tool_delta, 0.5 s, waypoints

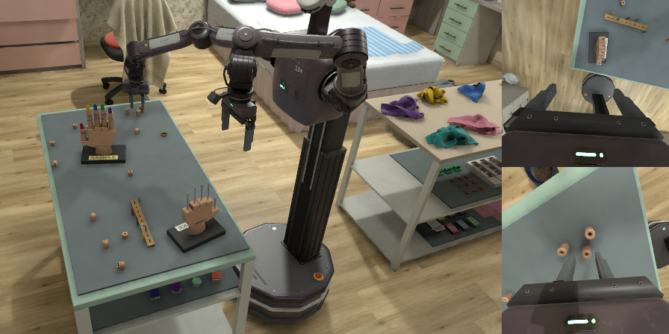R -415 1074 1881, 0 100 0, 100 0 6, 38. L 29 712 1124, 0 100 0, -54 0 84, 110. Base. Camera 1978, 6 59 81, 99 -10 0

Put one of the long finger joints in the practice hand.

R500503529 L500500500500500500500
